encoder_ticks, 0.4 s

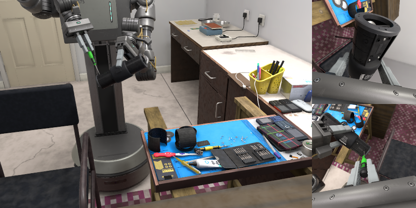R joints 122 18 -105 127 -58 -13 165, 495 -34 305, 48 34 -81, 58 -82 0, 16. L joints 28 -4 -22 126 12 -104 -111, 570 98 235, 72 -25 -64, 50 -46 74, 69. Torso joints 662. Camera 1620 47 611, -88 15 -46, 18 98 -3
3440,2254,848,3496,1392,1898,3924,16,2365,2004,1800,3485,2186,865,785,69,662

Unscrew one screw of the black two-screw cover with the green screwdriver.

3437,2251,848,3491,1393,1897,3927,0,2365,2003,1801,3486,2186,865,784,50,662
